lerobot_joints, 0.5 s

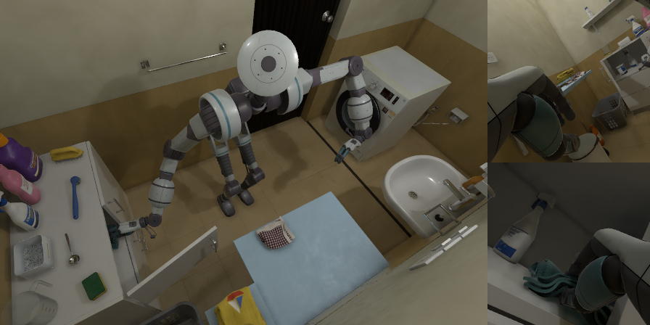R joints -5 17 35 71 -74 -64 129, 29 -899 530, -20 -80 -56, -12 -55 83, 4, tips 21 46 154, 29 71 155, 5 70 155. L joints 25 92 -47 90 5 72 41, 412 506 766, 15 -63 -76, -21 74 -65, 24, tips 21 -36 153, 30 -80 154, 6 -81 154. Torso joints 414. Base. Camera 813 -607 2055, -45 36 -82, 55 83 6
{"right_j1.pos": -5.1, "right_j2.pos": 17.5, "right_j3.pos": 35.3, "right_j4.pos": 71.1, "right_j5.pos": -74.0, "right_j6.pos": -63.8, "right_j7.pos": 129.3, "right_grip.pos": 3, "right_thumb_x.pos": 21.0, "right_thumb_y.pos": 45.8, "right_thumb_z.pos": 154.4, "right_index_x.pos": 28.9, "right_index_y.pos": 70.8, "right_index_z.pos": 155.3, "right_middle_x.pos": 5.4, "right_middle_y.pos": 69.6, "right_middle_z.pos": 155.4, "left_j1.pos": 24.7, "left_j2.pos": 92.2, "left_j3.pos": -47.2, "left_j4.pos": 90.5, "left_j5.pos": 4.8, "left_j6.pos": 72.1, "left_j7.pos": 40.6, "left_grip.pos": 20, "left_thumb_x.pos": 21.3, "left_thumb_y.pos": -35.9, "left_thumb_z.pos": 153.0, "left_index_x.pos": 29.7, "left_index_y.pos": -80.2, "left_index_z.pos": 154.4, "left_middle_x.pos": 5.6, "left_middle_y.pos": -80.6, "left_middle_z.pos": 154.4, "t1.pos": 414.0, "forward.pos": 0.0, "left.pos": 0.0, "turn_left.pos": 0.0}

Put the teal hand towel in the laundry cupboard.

{"right_j1.pos": -5.2, "right_j2.pos": 17.2, "right_j3.pos": 35.5, "right_j4.pos": 71.7, "right_j5.pos": -73.4, "right_j6.pos": -63.6, "right_j7.pos": 128.6, "right_grip.pos": 0, "right_thumb_x.pos": 25.1, "right_thumb_y.pos": 78.7, "right_thumb_z.pos": 141.5, "right_index_x.pos": 28.8, "right_index_y.pos": 50.4, "right_index_z.pos": 147.1, "right_middle_x.pos": 6.4, "right_middle_y.pos": 58.2, "right_middle_z.pos": 149.8, "left_j1.pos": 24.7, "left_j2.pos": 92.2, "left_j3.pos": -47.2, "left_j4.pos": 90.5, "left_j5.pos": 4.8, "left_j6.pos": 72.1, "left_j7.pos": 40.6, "left_grip.pos": 20, "left_thumb_x.pos": 21.3, "left_thumb_y.pos": -36.0, "left_thumb_z.pos": 153.0, "left_index_x.pos": 29.8, "left_index_y.pos": -80.8, "left_index_z.pos": 154.3, "left_middle_x.pos": 5.6, "left_middle_y.pos": -80.5, "left_middle_z.pos": 154.4, "t1.pos": 414.0, "forward.pos": 0.0, "left.pos": 0.0, "turn_left.pos": 0.0}
